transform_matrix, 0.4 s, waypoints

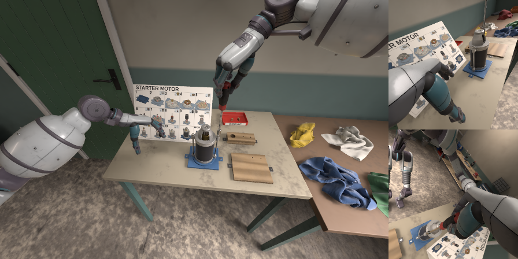R 641 -54 381, 11 12 -99, -56 82 4, 12, tips 21 36 153, 23 81 155, 9 56 79. L 619 245 125, -18 -25 -95, -81 58 0, 111, tips 21 8 153, 34 -123 155, 9 -124 154. Base. Camera 207 8 609, 72 7 -69, 9 -100 0
right matrix: -0.818 -0.565 0.107 0.641 -0.553 0.824 0.124 -0.054 -0.158 0.042 -0.986 0.381; gripper: 0.012; thumb: 0.021 0.036 0.153; index: 0.023 0.081 0.155; middle: 0.009 0.056 0.079
left matrix: -0.552 -0.814 -0.183 0.619 -0.775 0.581 -0.248 0.245 0.308 0.004 -0.951 0.125; gripper: 0.111; thumb: 0.021 0.008 0.153; index: 0.034 -0.123 0.155; middle: 0.009 -0.124 0.154
base: 0.000 0.000 0.000

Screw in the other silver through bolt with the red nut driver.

right matrix: -0.819 -0.564 0.106 0.640 -0.552 0.824 0.123 -0.053 -0.157 0.042 -0.987 0.375; gripper: 0.000; thumb: 0.026 0.078 0.135; index: 0.031 0.040 0.136
left matrix: -0.552 -0.813 -0.182 0.618 -0.775 0.582 -0.248 0.244 0.308 0.004 -0.951 0.126; thumb: 0.021 0.007 0.153; index: 0.033 -0.124 0.155
